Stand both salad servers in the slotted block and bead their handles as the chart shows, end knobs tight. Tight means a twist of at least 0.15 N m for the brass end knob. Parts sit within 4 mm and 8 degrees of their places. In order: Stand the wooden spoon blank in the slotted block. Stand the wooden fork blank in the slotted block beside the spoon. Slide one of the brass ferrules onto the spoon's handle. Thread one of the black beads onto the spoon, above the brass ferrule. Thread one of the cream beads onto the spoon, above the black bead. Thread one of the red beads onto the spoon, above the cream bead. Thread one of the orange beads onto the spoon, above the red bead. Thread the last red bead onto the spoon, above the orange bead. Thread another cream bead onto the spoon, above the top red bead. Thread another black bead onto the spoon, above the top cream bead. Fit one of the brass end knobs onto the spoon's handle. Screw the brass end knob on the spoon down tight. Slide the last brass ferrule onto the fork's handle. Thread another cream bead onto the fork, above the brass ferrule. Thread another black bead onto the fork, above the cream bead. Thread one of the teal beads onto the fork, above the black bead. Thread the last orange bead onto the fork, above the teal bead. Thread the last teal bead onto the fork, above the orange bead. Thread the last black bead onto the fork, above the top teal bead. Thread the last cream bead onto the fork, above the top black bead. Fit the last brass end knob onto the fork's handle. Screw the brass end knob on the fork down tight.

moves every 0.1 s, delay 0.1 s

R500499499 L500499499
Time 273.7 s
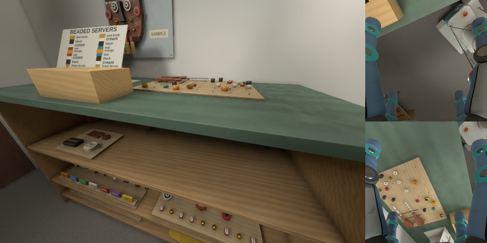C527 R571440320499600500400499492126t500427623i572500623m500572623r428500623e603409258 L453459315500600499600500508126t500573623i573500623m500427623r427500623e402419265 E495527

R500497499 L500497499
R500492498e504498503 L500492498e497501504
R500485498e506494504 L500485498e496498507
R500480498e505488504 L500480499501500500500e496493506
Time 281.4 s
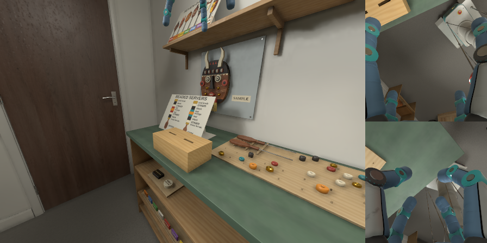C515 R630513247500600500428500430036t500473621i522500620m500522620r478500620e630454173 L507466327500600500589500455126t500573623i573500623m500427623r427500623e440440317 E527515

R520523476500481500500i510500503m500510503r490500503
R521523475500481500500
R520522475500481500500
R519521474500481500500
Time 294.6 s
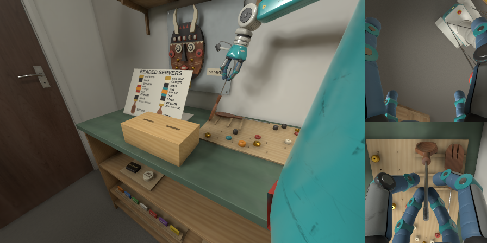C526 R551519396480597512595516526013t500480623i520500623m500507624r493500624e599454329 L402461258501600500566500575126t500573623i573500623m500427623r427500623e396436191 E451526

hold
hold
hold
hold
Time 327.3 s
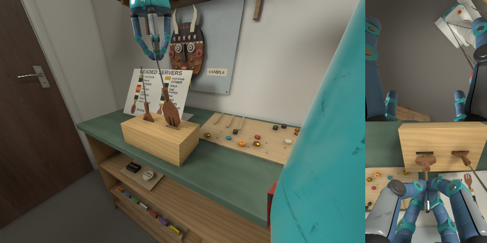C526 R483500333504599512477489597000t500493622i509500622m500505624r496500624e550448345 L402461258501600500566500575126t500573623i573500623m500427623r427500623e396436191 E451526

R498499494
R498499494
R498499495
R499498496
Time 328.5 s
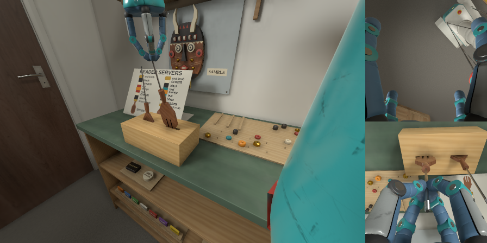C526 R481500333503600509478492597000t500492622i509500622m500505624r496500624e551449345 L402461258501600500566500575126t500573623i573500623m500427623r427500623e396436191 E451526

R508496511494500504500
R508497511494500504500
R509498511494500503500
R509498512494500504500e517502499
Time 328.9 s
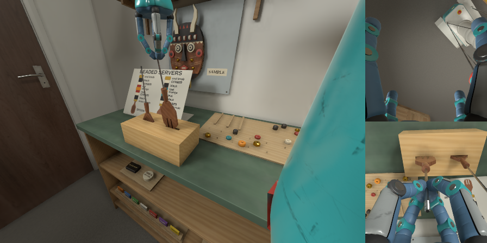C526 R484499337499600502478498598000t500492622i509500623m500504624r496500623e556450345 L402461258501600500566500575126t500573623i573500623m500427623r427500623e396436191 E451526

R509499512494500504500e517501498
R509501512494500504500
R509502512494500503500
R509504510494500503500
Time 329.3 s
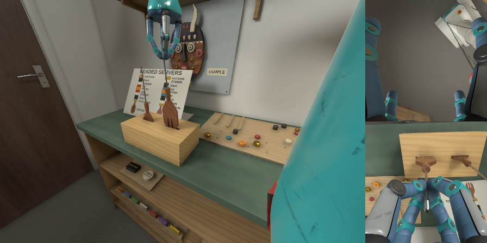C526 R488499342493600493478505597000t500492622i509500623m500504624r496500623e563451345 L402461258501600500566500575126t500573623i573500623m500427623r427500623e396436191 E451526

R508505508495500503500
R505502505497500502500
hold
hold
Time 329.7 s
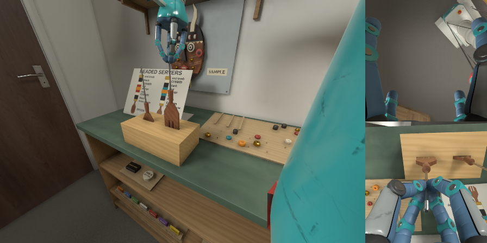C526 R490502346490598486478511597000t500492622i508500623m500504624r496500623e568453344 L402461258501600500566500575126t500573623i573500623m500427623r427500623e396436191 E451526

R501503499502500499500
R501508498503500498500
R500512498503500498500
R499514499504500497500t501508495i484501490m500480487r519500488
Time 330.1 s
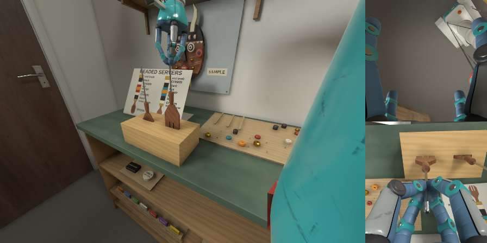C526 R491503346491599488478510597000t500492622i508500622m500506624r495500623e567453345 L402461258501600500566500575126t500573623i573500623m500427623r427500623e396436191 E451526

R500516499505500496500t501506496i487501492m500483489r516500490
R500517498505500496500m500485490r515500491
R500516498505500497500m500484490
R500513499505500498500t501507497
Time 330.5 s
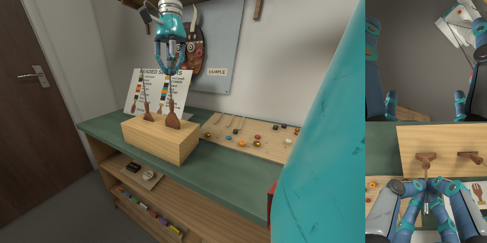C526 R490512346497600495478504597000t500492622i508500622m500505624r495500624e564456346 L402461258501600500566500575126t500573623i573500623m500427623r427500623e396436191 E451526

R501510499503500498500
R501507499502500498500
R501503499
hold
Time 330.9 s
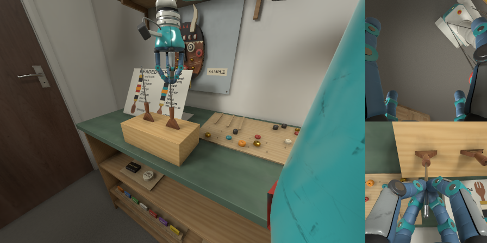C526 R490516345500600500478500598000t500492623i508500622m500506624r495500624e563457346 L402461258501600500566500575126t500573623i573500623m500427623r427500623e396436191 E451526

Rt501507496i486500492m500482488r518500489
Rt501507496i487500493m500484490r516500490
Rt500505497i490500495m500488493r512500493
Rt500502499i497500498m500495498r505500498
R500497500t500499500i501500500m500500499r500500499
R500491499t500498500i502500500m500502500r498500500
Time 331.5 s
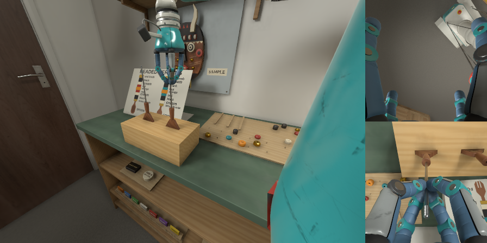C526 R490516345500600500478500598001t500492623i509500623m500506624r495500624e563457347 L402461258501600500566500575126t500573623i573500623m500427623r427500623e396436191 E451526

R500484499t500497500i503500500m500503500r497500500
R501475499t500496500i504500500m500504500r496500500
R502468499t500488500i512500500m500515499r485500499e501486496
R509463501t500481500i520500500m500522499r478500499
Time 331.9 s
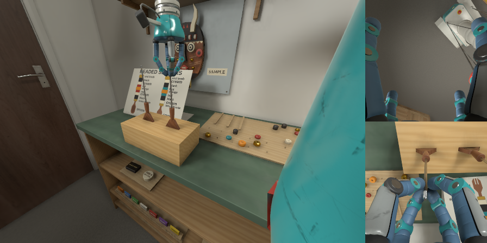C526 R490509345500600500478500598008t500488623i513500623m500509624r492500624e563455346 L402461258501600500566500575126t500573623i573500623m500427623r427500623e396436191 E451526

R519463502500502500500t500482500i519500500m500522499r478500499
R534476505500504500500i512500500
R546490507500505500500r492500500
R552502508500505499500i502500500m500503500
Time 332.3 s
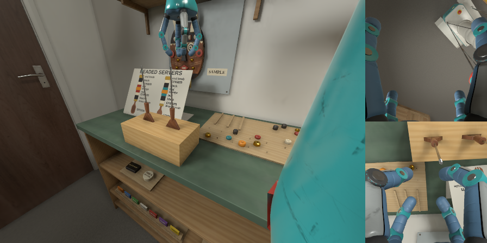C526 R501497347499600500482500598048t500469623i531500623m500530623r470500623e571450343 L402461258501600500566500575126t500573623i573500623m500427623r427500623e396436191 E451526

R551509508500505500500
R548516507500507500500
R546522507500509500500
R545526507500508500500
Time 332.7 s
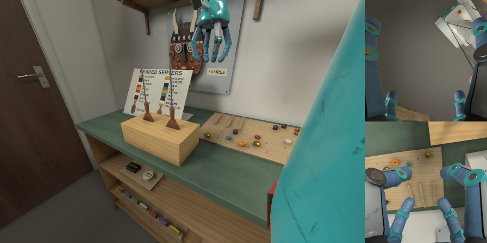C526 R522502351500600500491500600051t500468623i532500623m500532623r468500623e591451335 L402461258501600500566500575126t500573623i573500623m500427623r427500623e396436191 E451526

R544527507500507500500
R544528506500507499500
R543528506500506500500
R543528507500506500500
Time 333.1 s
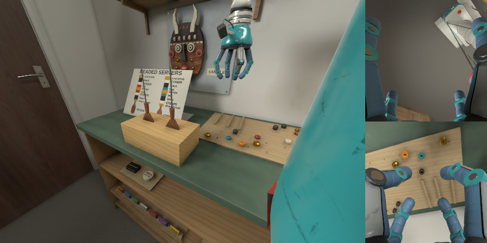C526 R544516354500600500503500600051t500468623i532500623m500532623r468500623e607451321 L402461258501600500566500575126t500573623i573500623m500427623r427500623e396436191 E451526

R543528507500507500500e517501479
R544528507500507500500
R543528507500506500500
R543528507500506500500
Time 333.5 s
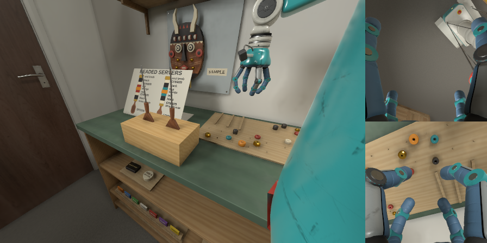C526 R560527357500600500512500599051t500468623i532500623m500532623r468500623e612451314 L402461258501600500566500575126t500573623i573500623m500427623r427500623e396436191 E451526

R544528507500507500500
R544528507500507500500
R543528507500506500500
R543528507500506500500e502504500
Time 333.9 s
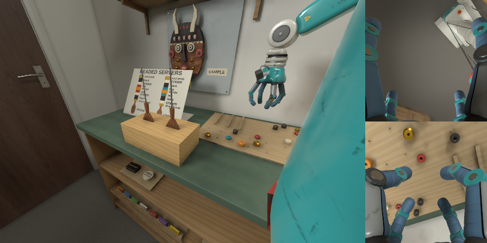C526 R579540360500600500522500598051t500468623i532500623m500532623r468500623e615450309 L402461258501600500566500575126t500573623i573500623m500427623r427500623e396436191 E451526

R542528506500507500500
R541527506501506500500
R539525506501506500500
R533522506500505500500
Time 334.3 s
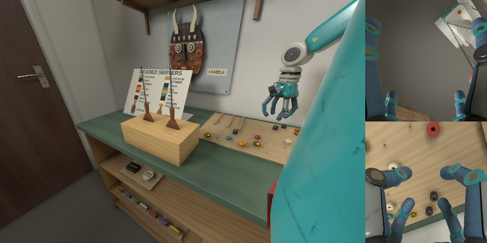C526 R599554363500600500532500595051t500468623i532500623m500532623r468500623e614452312 L402461258501600500566500575126t500573623i573500623m500427623r427500623e395436191 E451526

R528518505500504500500
R522514504500503500500
R516509502500503500500
R509504501
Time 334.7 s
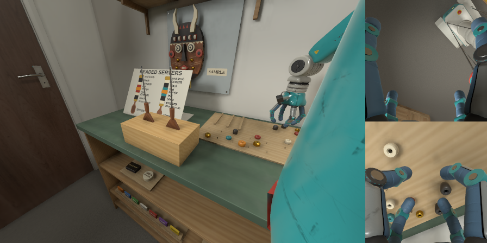C526 R609561365500600500537500593051t500468623i532500623m500532623r468500623e612454316 L402461258501600500566500575126t500573623i573500623m500427623r427500623e395436191 E451526

hold
hold
hold
R501499500 B500501495
B498501481
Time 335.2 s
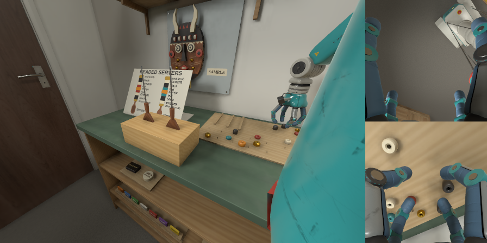C526 R610561365500600500537500593051t500468623i532500623m500532623r468500623e612454316 L402461258501600500566500575126t500573623i573500623m500427623r427500623e395436191 E451526

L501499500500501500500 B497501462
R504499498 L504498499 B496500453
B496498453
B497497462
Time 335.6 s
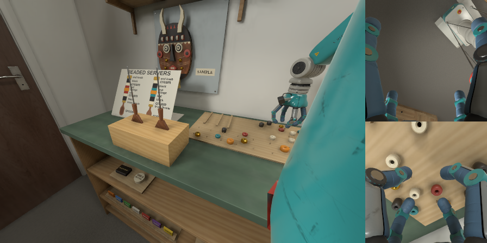C526 R610561365500600500537500593051t500468623i532500623m500532623r468500623e612455317 L403461258501600500567500575126t500573623i573500623m500427623r427500623e395436192 E451526

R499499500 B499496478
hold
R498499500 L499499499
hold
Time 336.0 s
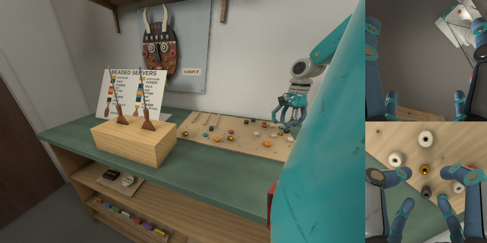C526 R610561365500600500537500593051t500468623i532500623m500532623r468500623e612454316 L403461258501600500567500575126t500573623i573500623m500427623r427500623e396436191 E451526

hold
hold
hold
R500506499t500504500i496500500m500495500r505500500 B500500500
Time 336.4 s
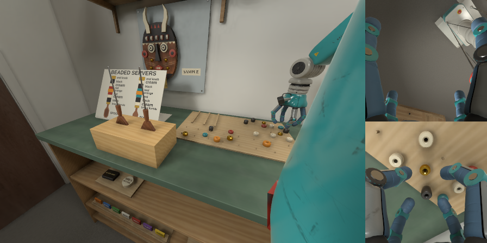C526 R610561365500600500537500593051t500468623i532500623m500532623r468500623e612455317 L402461258501600500567500575126t500573623i573500623m500427623r427500623e396436191 E451526

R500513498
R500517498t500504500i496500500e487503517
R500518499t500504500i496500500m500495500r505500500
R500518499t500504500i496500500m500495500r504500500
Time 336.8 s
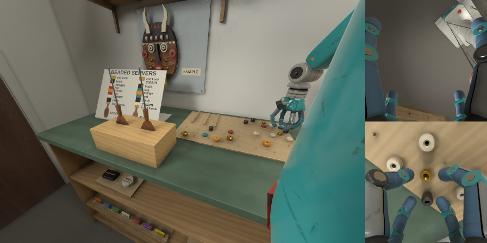C526 R610568365500600500537500593042t500472623i528500623m500528623r473500623e607456323 L402461258501600500567500575126t500573623i573500623m500427623r427500623e395436191 E451526

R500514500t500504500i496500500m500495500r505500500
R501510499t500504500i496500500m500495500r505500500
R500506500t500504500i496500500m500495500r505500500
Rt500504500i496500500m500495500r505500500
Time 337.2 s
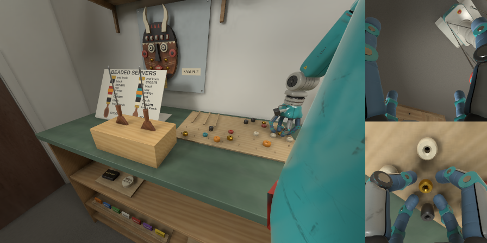C526 R610573365500600500537500593033t500476623i525500623m500523623r477500623e605458326 L402461258501600500567500575126t500573623i573500623m500427623r427500623e396436191 E451526

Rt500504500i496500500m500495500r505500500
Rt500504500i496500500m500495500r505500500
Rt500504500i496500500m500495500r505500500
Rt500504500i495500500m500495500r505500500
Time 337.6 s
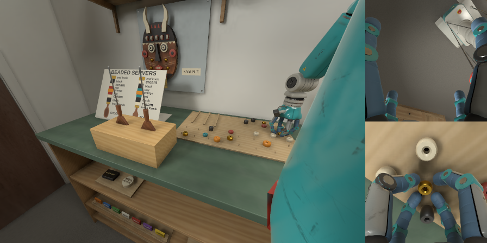C526 R610574365500600500537500593023t500481623i520500623m500518623r483500623e604459327 L402461258501600500567500575126t500573623i573500623m500427623r427500623e396436191 E451526

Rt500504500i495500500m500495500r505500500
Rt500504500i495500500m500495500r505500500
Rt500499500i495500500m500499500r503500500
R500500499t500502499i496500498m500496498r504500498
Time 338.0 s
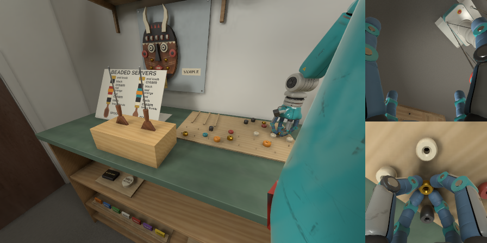C526 R610574365500600500537500593015t500485623i516500623m500514624r487500624e604459327 L402461258501600500567500575126t500573623i573500623m500427623r427500623e396436191 E451526

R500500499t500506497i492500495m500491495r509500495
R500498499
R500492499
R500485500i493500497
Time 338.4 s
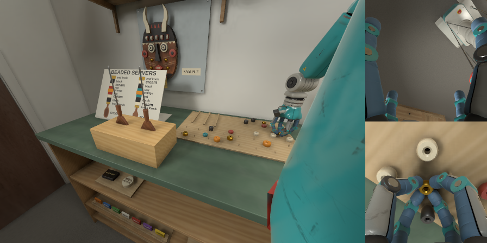C526 R610574365500600500537500593014t500485623i515500623m500512623r488500623e604459327 L402461258501600500567500575126t500573623i573500623m500427623r427500623e396436191 E451526

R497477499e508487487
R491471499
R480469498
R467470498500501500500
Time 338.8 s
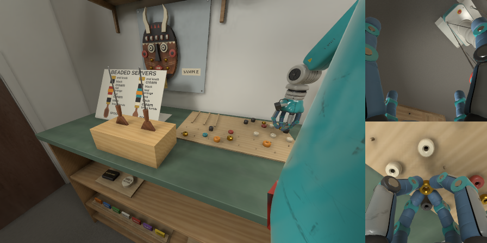C526 R607564365500600500537500593013t500485623i515500623m500512623r488500623e609452319 L402461258501600500567500575126t500573623i573500623m500427623r427500623e395436191 E451526

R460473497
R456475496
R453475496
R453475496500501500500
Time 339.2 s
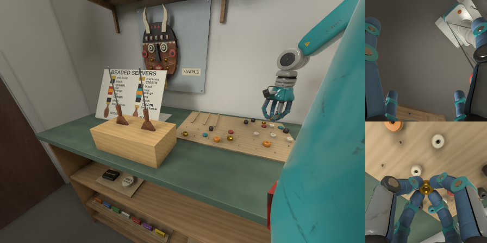C526 R591554364500600500538500593013t500485623i515500623m500512623r488500623e610449316 L402461258501600500567500575126t500573623i573500623m500427623r427500623e396436191 E451526

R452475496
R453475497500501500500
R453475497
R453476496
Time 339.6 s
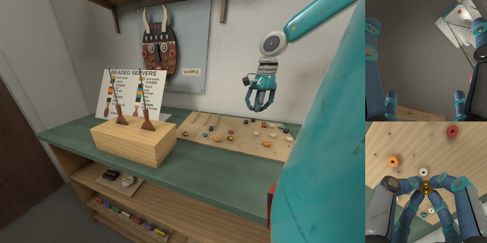C526 R570543362500600500539500592013t500485623i515500623m500512623r488500623e609448317 L402461258501600500567500575126t500573623i573500623m500427623r427500623e396436191 E451526

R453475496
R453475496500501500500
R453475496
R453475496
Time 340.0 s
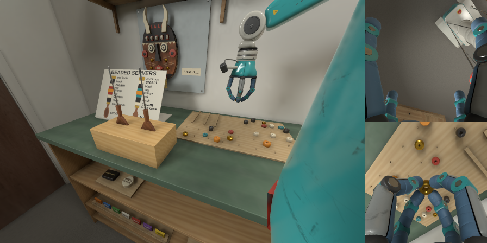C526 R547532360500600500540500592013t500485623i515500623m500512623r488500623e603452325 L402461258501600500567500575126t500573623i573500623m500427623r427500623e396436191 E451526

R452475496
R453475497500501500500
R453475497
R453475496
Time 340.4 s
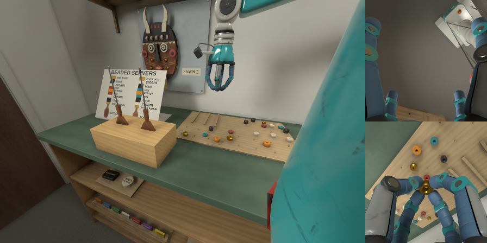C526 R526521359500600500541500591013t500485623i515500623m500512623r488500623e591456336 L402461258501600500567500575126t500573623i573500623m500427623r427500623e396436191 E451526

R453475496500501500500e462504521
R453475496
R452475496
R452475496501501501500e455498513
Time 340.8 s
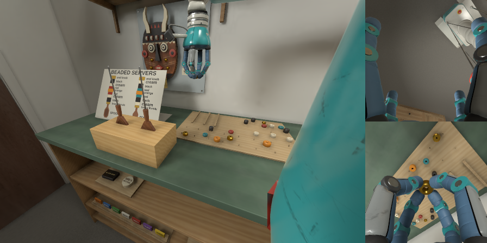C526 R508512358500600500542500591013t500485623i515500623m500512623r488500623e579457342 L402461258501600500567500575126t500573623i573500623m500427623r427500623e396436191 E451526

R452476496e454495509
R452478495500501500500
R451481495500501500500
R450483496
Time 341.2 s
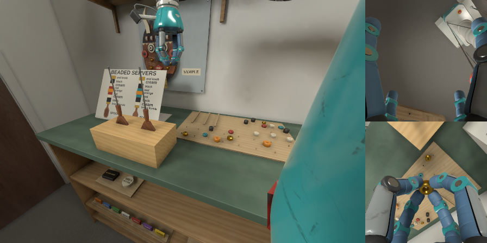C526 R484501356500600499543501590013t500485623i515500623m500512623r488500623e552456347 L402461258501600500567500575126t500573623i573500623m500427623r427500623e396436191 E451526

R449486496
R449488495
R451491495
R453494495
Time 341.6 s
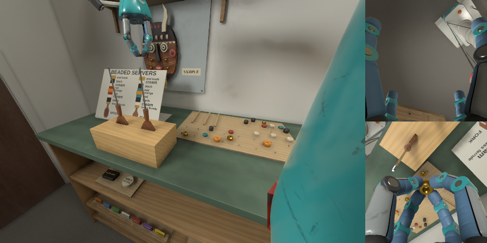C526 R462496355500600499544501590013t500485623i515500623m500512623r488500623e529455344 L402461258501600500567500575126t500573623i573500623m500427623r427500623e396436191 E451526

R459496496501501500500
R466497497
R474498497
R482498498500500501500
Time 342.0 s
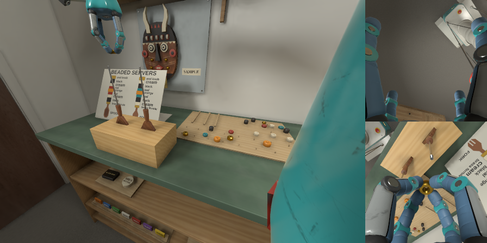C526 R446495353501600500544500590013t500485623i515500623m500512623r488500623e515455338 L402461258501600500567500575126t500573623i573500623m500427623r427500623e396436191 E451526

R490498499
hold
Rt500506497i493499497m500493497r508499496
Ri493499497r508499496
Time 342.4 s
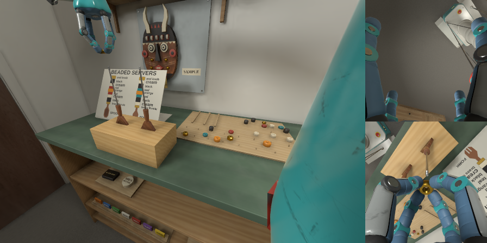C526 R441495353500600500544500590013t500485623i515500623m500512623r488500623e509456334 L402461258501600500567500575126t500573623i573500623m500427623r427500623e396436191 E451526

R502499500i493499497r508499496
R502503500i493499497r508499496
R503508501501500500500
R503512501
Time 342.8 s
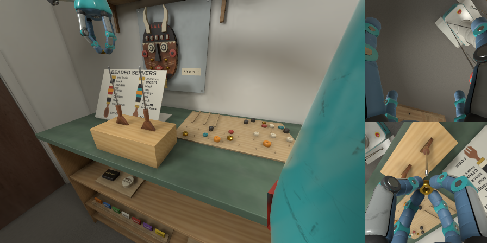C526 R441496353500600500544500590013t500486623i515500623m500513623r488500623e510456335 L402461258501600500567500575126t500573623i573500623m500427623r427500623e396436191 E451526

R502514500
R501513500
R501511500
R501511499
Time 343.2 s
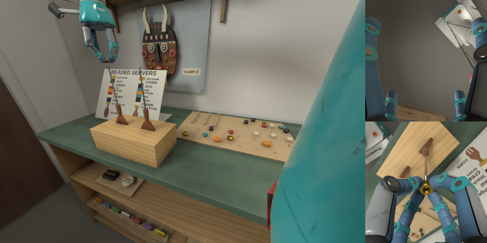C526 R442502354500600500544500590013t500486623i515500623m500513623r488500623e511459337 L402461258501600500567500575126t500573623i573500623m500427623r427500623e396436191 E451526

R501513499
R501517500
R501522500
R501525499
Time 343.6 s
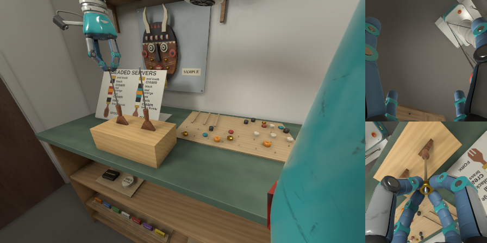C526 R442509354500600501544500590013t500486623i515500623m500513623r488500623e512462338 L402461258501600500567500575126t500573623i573500623m500427623r427500623e396436191 E451526

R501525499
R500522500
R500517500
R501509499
